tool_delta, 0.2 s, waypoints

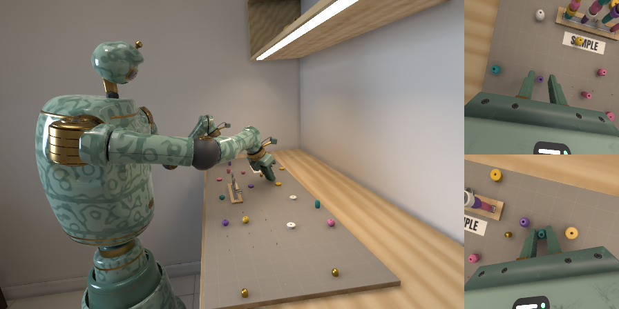R 131 359 963, 39 88 27, 56 0 -83, 19. L -43 324 1236, 48 88 5, 10 0 -100, 28. Base. Camera 391, -2 25 97, 100 8 0

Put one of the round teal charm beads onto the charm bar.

R499496477498500504495 L500500500 B500500500
